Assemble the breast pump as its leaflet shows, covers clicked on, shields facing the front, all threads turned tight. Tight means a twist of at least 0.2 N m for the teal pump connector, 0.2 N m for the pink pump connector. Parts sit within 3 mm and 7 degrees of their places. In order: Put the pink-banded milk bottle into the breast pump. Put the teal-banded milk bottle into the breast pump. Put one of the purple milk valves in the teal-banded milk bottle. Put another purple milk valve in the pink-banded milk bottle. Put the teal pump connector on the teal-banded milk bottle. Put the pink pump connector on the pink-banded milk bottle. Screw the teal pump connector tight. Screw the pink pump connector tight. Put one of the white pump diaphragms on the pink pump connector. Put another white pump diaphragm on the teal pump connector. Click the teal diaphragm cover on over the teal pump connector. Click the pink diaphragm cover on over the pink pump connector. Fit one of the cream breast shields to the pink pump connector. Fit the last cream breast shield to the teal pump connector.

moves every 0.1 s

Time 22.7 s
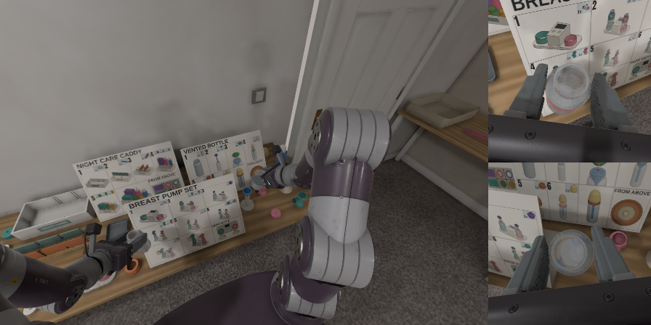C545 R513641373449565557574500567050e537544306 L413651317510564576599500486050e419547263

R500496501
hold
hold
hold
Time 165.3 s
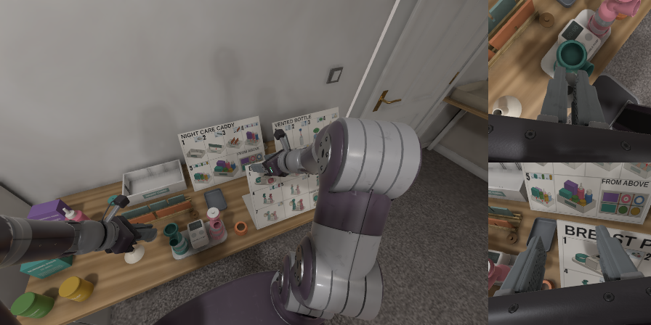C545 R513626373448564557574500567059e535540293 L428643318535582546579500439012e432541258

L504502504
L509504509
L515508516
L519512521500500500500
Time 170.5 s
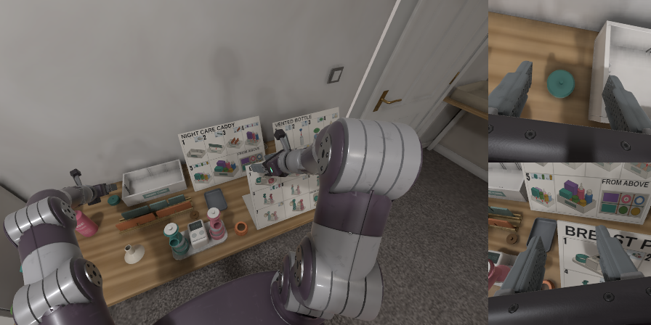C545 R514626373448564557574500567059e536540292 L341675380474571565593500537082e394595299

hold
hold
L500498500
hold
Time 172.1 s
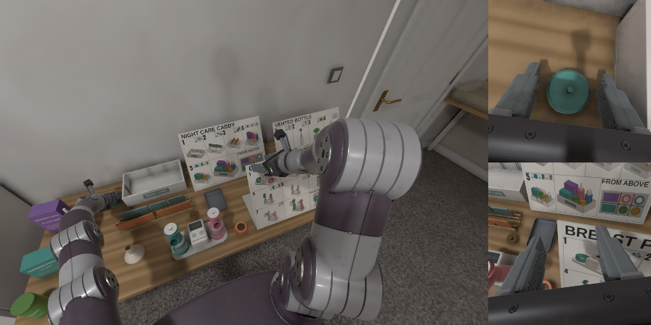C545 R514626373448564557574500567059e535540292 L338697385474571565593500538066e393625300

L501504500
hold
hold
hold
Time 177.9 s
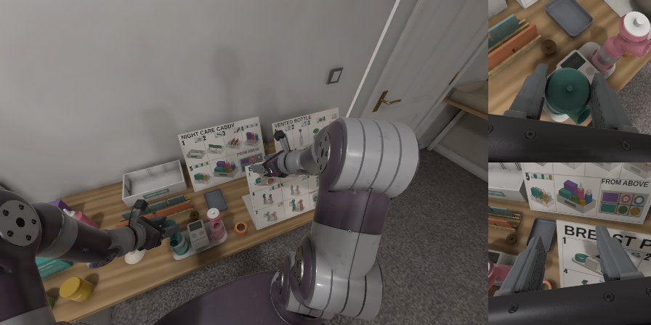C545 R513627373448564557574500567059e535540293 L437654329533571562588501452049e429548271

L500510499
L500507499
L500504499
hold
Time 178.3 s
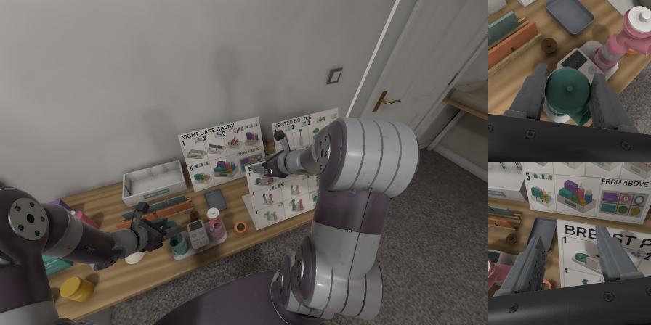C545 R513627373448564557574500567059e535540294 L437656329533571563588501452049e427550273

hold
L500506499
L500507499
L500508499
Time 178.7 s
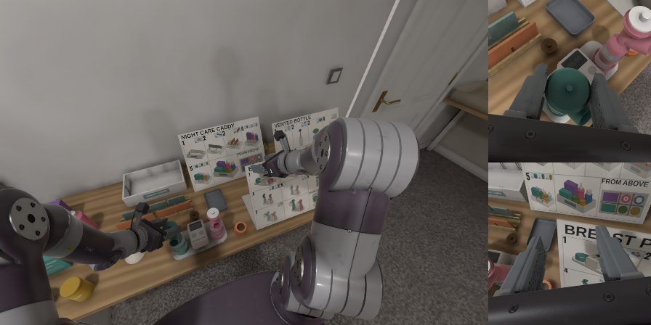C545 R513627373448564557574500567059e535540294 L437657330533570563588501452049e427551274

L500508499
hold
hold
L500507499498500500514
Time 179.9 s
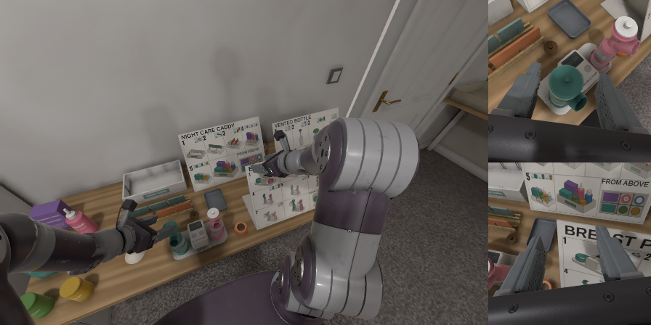C545 R513627373448564557574500567059e535540293 L434644324533570563588502453063e431543262

L496485490
L498492495
hold
hold
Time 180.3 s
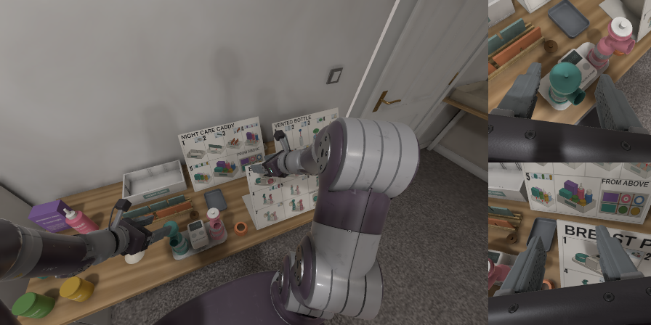C545 R513627373448564557574500567059e535540293 L433641322533570563588501453063e433540258

hold
hold
B499498500
B496492500
L501499499 B493483500
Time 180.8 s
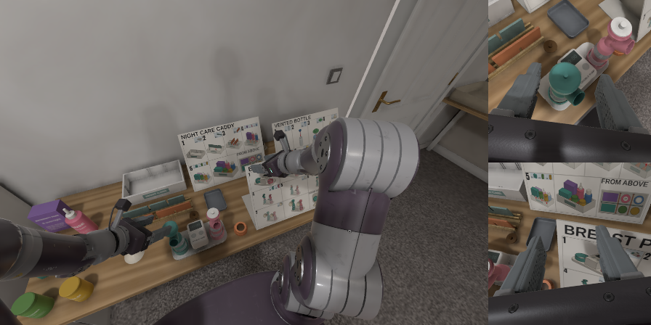C545 R514627373448564557574500567059e536540293 L434641322533570563588501453063e434540258

B489473500
B484465500
B481457500
B478451500
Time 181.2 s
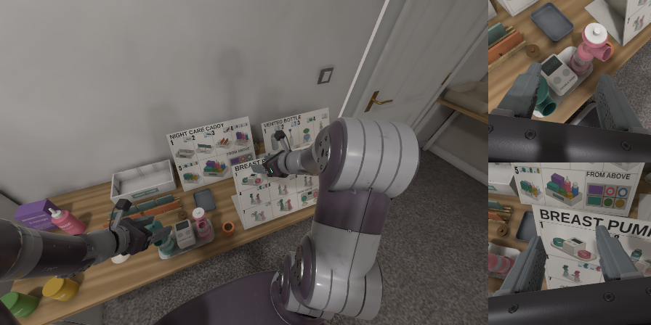C545 R514627373448564557574500567059e536540293 L434641322533570563588501453063e434540258

B476445500
B474442499
B473438499
B472437500
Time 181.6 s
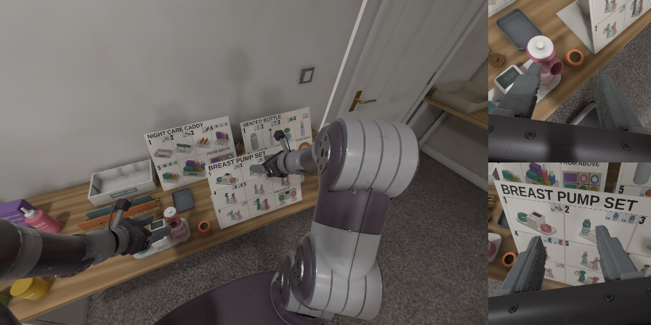C545 R513627373448564557574500567059e535540293 L434641322533570563588501453063e433540258

B472436500
B473438500
B474441500
B476445500
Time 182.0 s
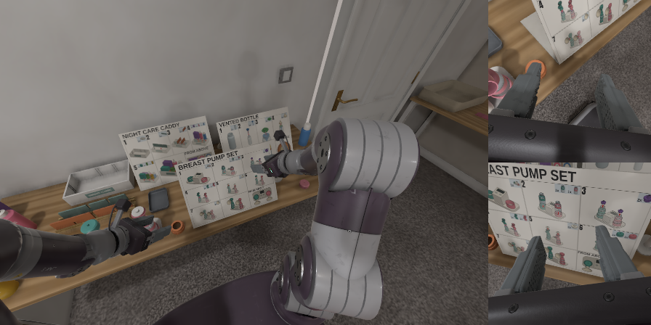C545 R513627373448564557574500567059e534540293 L433641322533570563588501453063e432540258

B478451499
B481458499
B485465500
B488473500
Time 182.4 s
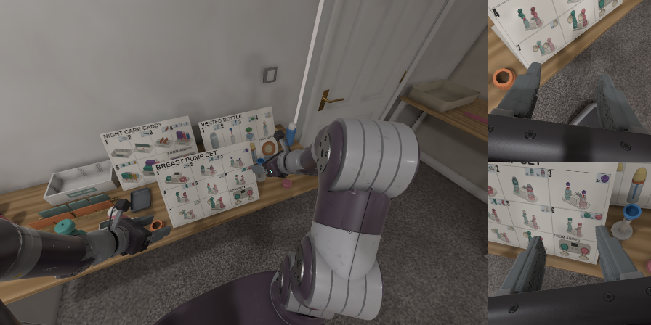C545 R513627373448563557574500567059e534540293 L433641322533570563588502453063e431540258

B492482500
B496491500
hold
hold
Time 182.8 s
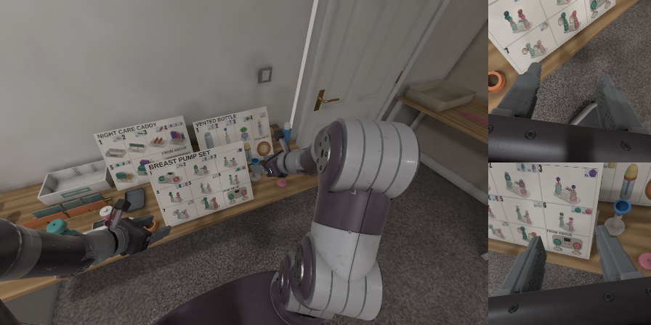C545 R513627373448563557574500567059e534540293 L433641322533570563588501453063e432540258

hold
hold
hold
R505506502500501500500
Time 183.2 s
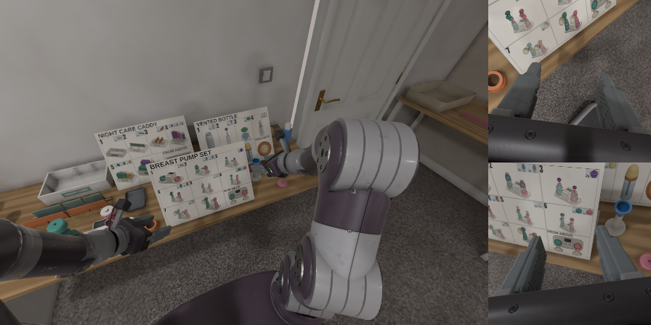C545 R513627373448564557574500567059e535540293 L433641322533570563588501453063e433540258

R509513506500503500505e505504515
R516524512500506500500e508510525
R522533517500509500511e510516532
R526540520500511500500
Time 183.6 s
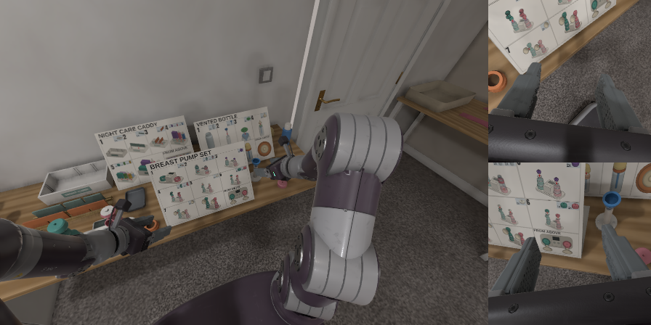C545 R520637378452564561579500561071e538544303 L434641322533570563588501453063e433540258

R528541520500512500508
R528542520500512499500
R529542520501513499503
R529541520501513500500
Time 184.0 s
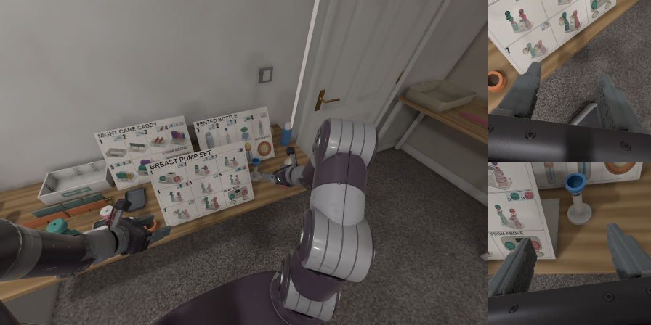C545 R531655387463564568588501547082e544557318 L433641322533570563588501453063e433540258

R529541520500513500500
R529542520500513499500
R528541519500513499500
R527539518500511499500
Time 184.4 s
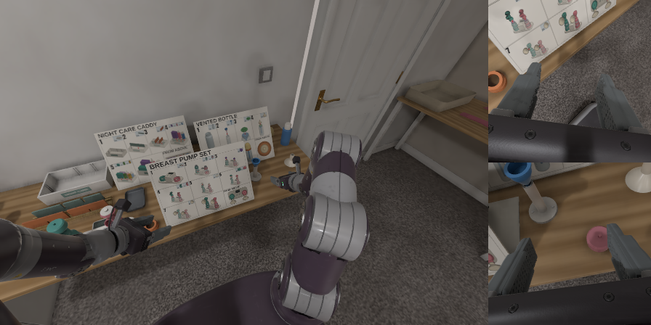C545 R543674396476564573595501531082e549572329 L433641322533570563588501453063e433540258

R525536517500509499500
R519527512501507499500
R513517507
R506507503
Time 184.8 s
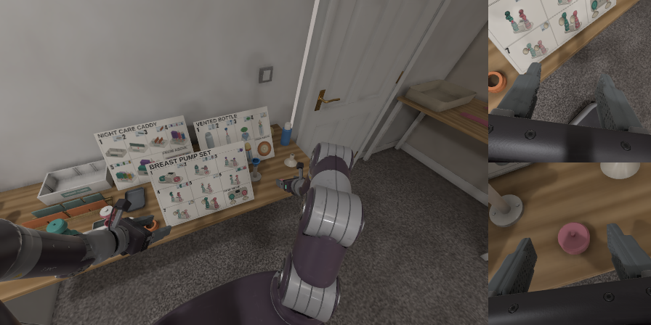C545 R551686402483564575598500522082e553584334 L433641322533570563588501453063e432540257

R502501500500501500500
hold
hold
hold
hold
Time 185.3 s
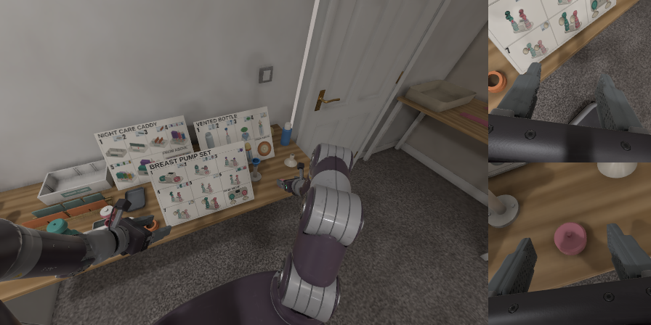C545 R552687402483564575598500521082e553585335 L433641322533570563588501453063e433540258

R498502504500500500495
R497506509500500500489
R495511515
R494515518501500500495
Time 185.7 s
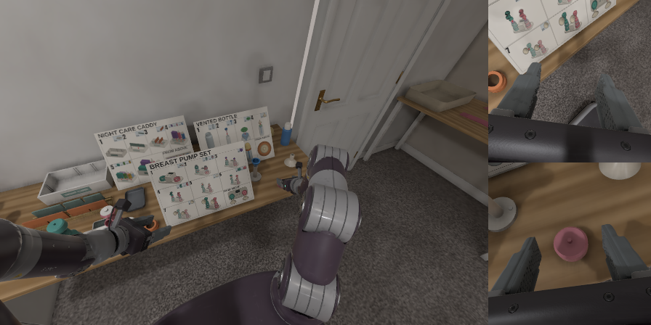C545 R551690407483564575598500521071e552589337 L433641322533570563588501453063e433540258

R495518514
R496518509
R498515503
R500512499
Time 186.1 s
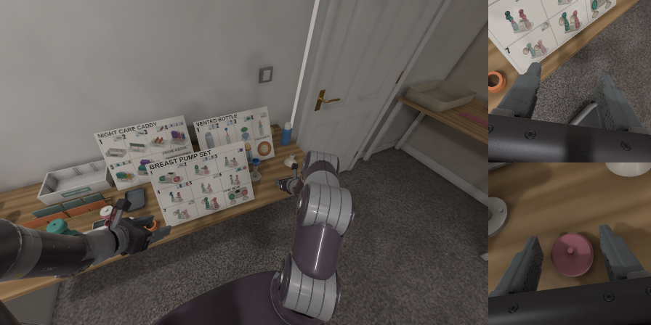C545 R549698411483564575598500522066e551597341 L433641322533570563588501453063e433540257

R500508498
R500504498
R500501499
hold
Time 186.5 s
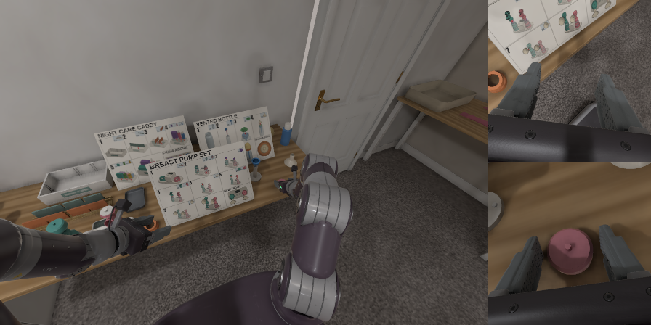C545 R550701411483564575598500521066e551600341 L433641322533570563588501453063e433540257

hold
R499498499500500500460
R499498499500500500460
R500499499500500500460
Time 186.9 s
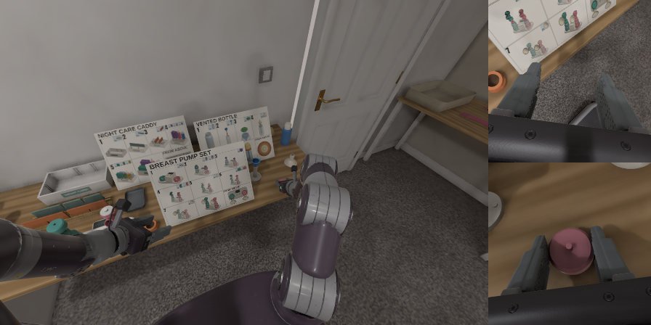C545 R549701411483564575598500521049e551600341 L433641322533570563588501453063e433540257

R500499499500500499490
R500499499500500499490
R499499499500500500490
hold
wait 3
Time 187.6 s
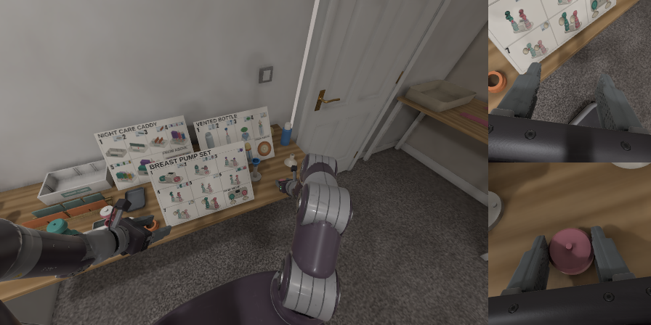C545 R549701411484564575598500521050e551600341 L433641322533570563588501453063e433540258

R500493499 L493496499500498500500
R499487498 L485491499501495500500
R494480493500499500500 L473484499502491499500
R487476486500498500500 L464479499502487499500
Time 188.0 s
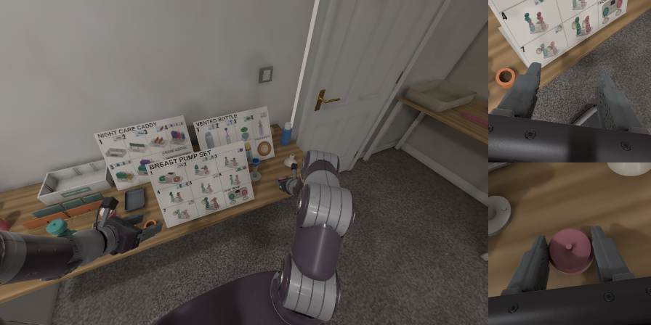C545 R548695409483564575598500522050e550595340 L425636322527569567592501462063e433539255

R477477477500495500500 L457477500502484499500
R468482468500492500500 L455476500502483499500
R463485464500489500500 L454475500503483499500
R460486462500487501500 L455475500503483499500
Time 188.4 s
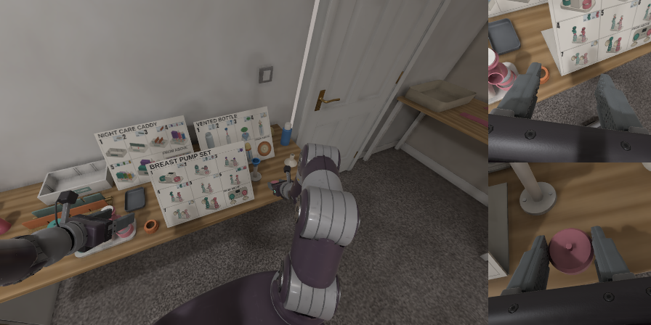C545 R535687396475565572594499533050e546585335 L406626322511566574599500485063e434536250

R459486460500486501500 L456476500503484500500
R460487460500486501500 L460478499502486500500
R460487460500485501500 L469482499501490500500
R459486461500485501500 L480488499501494500500
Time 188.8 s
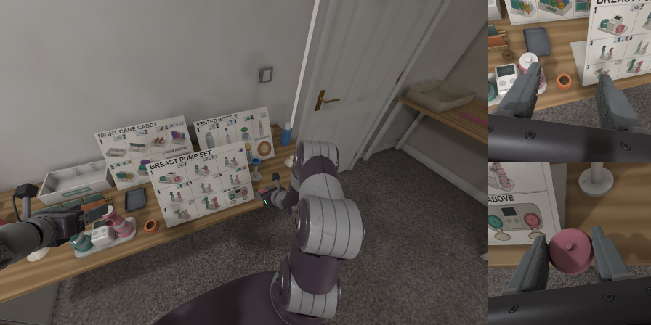C545 R518682380461564566586499551050e540577329 L391618322499564576600499502063e434535248

R456485464500486501500e481486479 L490493499501497501500e499500501
R454486467500486500500e478488476
R452486471500485500500 L500499499
R450485474500485501500
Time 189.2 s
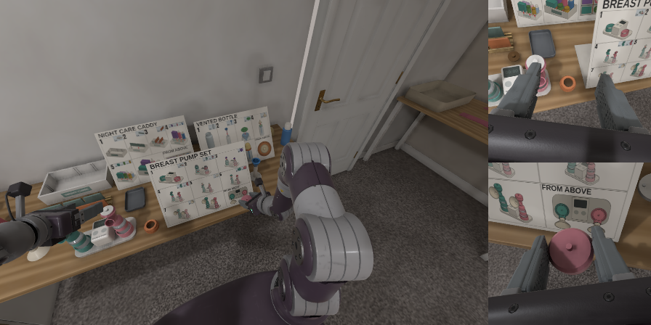C545 R499676367449565557574499567050e531571321 L390617323497564577600500504063e434535248

R448484476500486501500
R448484477500486501500
R449484477500485501500
R449484476499485501500
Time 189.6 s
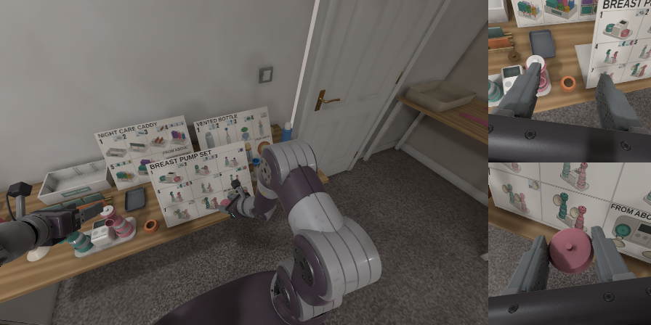C545 R477669357439565546559499581050e520566314 L390617323497564577600500504063e434535248

R449484476499486501500
R448484477500486501500
R449484477500485501500
R450484478500485501500
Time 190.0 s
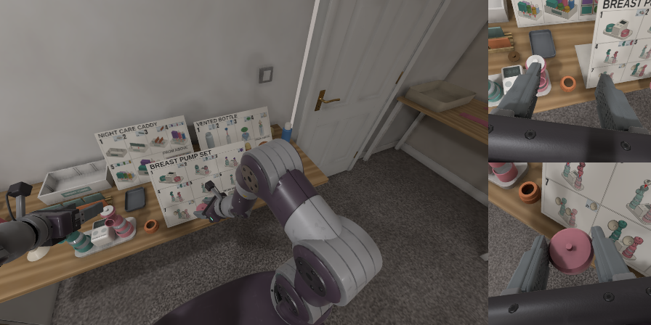C545 R456663348431565532542499591050e511562309 L390617323497564577600500504063e434535248

R449484482500486501500
R447484486500486501500
R447484492500486501500
R447485496500486501500
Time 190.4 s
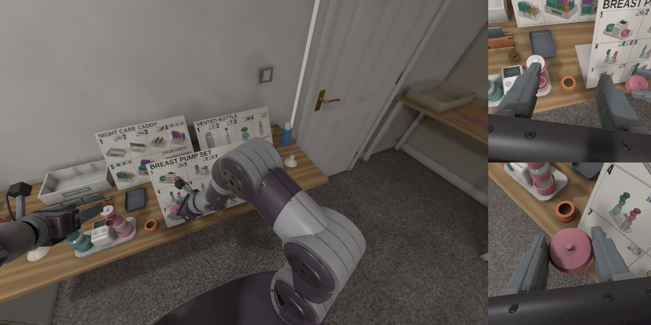C545 R433657344426564518523499597050e503560307 L390617323497564577600500504063e435535248

R447485498500486500500
R447484499500487500500
R447484499500487501500
R449485499500489501500
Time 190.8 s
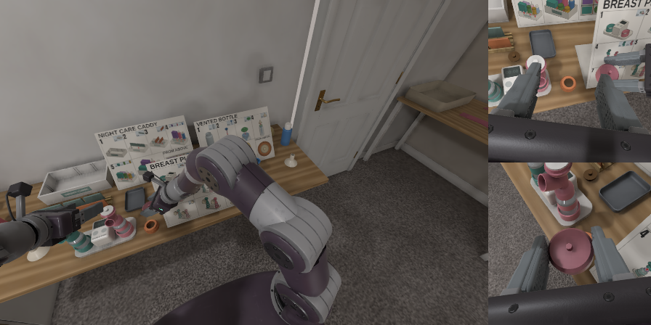C545 R411652343424565503503500600050e492562311 L390617323497564577600500504063e435535248

R450485500500492501500
R454485501500494501500
R465488500
R477491500
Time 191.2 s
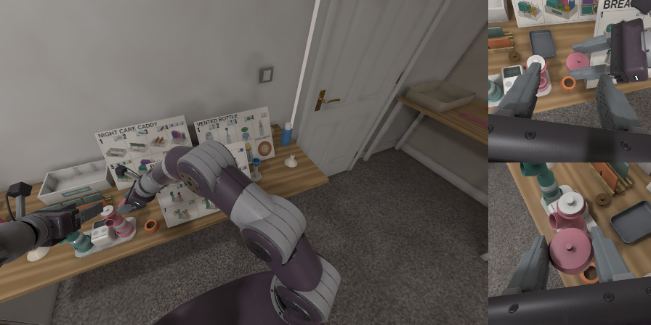C545 R393647343424565497496500600050e483566313 L390617322497564577600500504063e435535247

R489494500
hold
hold
hold
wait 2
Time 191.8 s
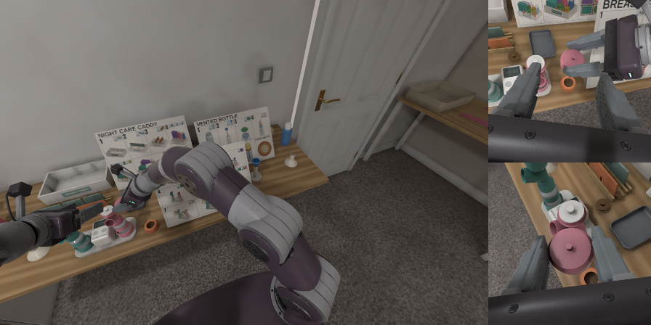C545 R391646344424564497496500600050e481567313 L390617322497564577600500504063e435535248

hold
R502499500 L503499500
hold
hold
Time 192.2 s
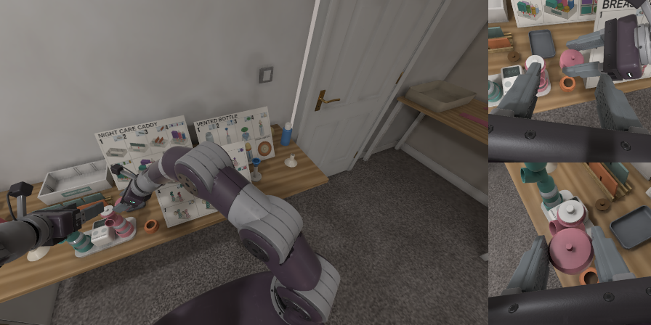C545 R391646344424564497496500600050e481567313 L390617323497564577600500504063e435535247

L501498499
hold
R498499499
R491501499
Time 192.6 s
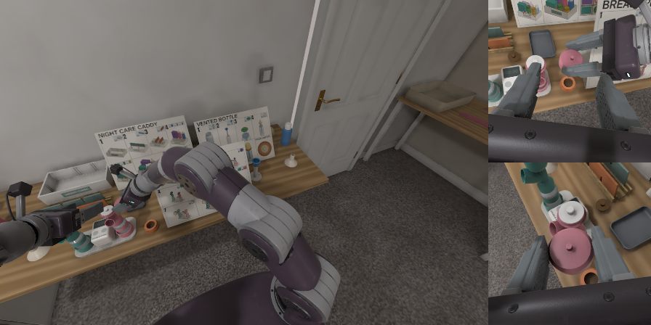C545 R390647344424565497496500600050e481568313 L390617323497564577600500504063e435535247

R480503499501500501500
R468505500
R464507500500500502500
R466509500
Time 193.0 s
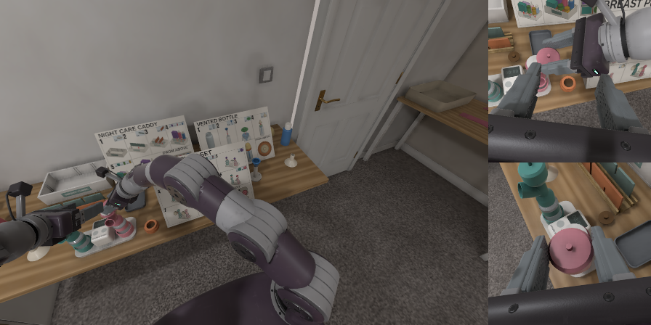C545 R377650344423564497496500600050e474576314 L390617323497564577600500504063e435535247

R475511500
R487514500
R496514500
R500511500
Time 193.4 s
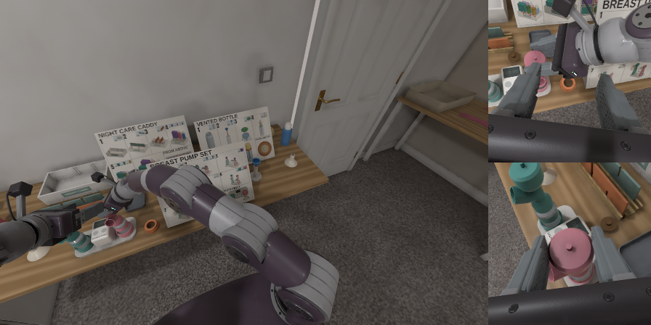C545 R371656344423563497496500600050e469585314 L390617323497564577600500504063e435535247

R501507499
R502504499
R502503500
hold
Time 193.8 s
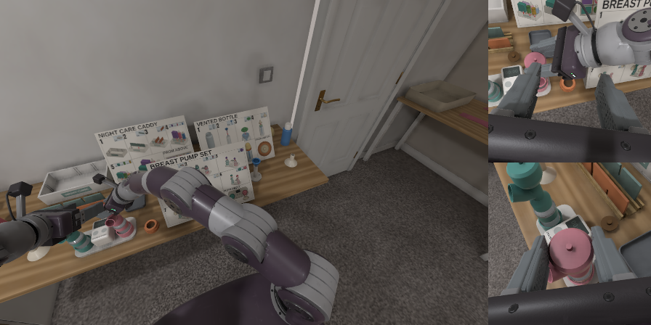C545 R371658344422563497496500600050e468587315 L390617323497564577600500504063e435535248

hold
hold
R502503499
R502505499
R502506499
